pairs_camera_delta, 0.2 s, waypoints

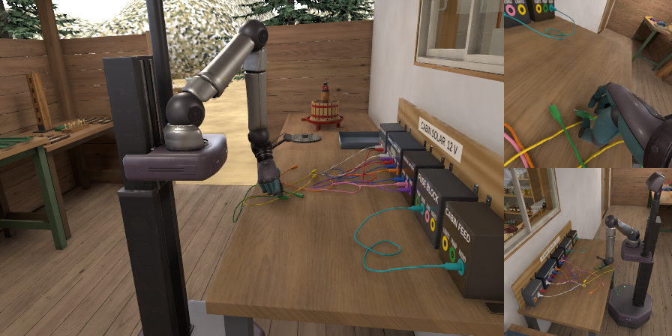R 106 97 1254, 39 89 26, -11 32 -94, 12, tips 17 28 106, 18 66 108, 6 44 74, -10 40 66, -21 39 59. Base. Camera 1309, -5 -95 -32

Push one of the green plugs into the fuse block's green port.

position x=+13 y=+19 z=+5 rotation rx=+0.0 ry=-0.6 rz=-0.4 grip=+1 thumb thumb_x=+0 thumb_y=+0 thumb_z=+0 index index_x=-1 index_y=+0 index_z=+0 middle middle_x=+0 middle_y=+0 middle_z=+0 ring ring_x=+0 ring_y=+1 ring_z=-1 little little_x=+0 little_y=+0 little_z=-1 | base forward=+0 left=+0 turn_left=+0.0
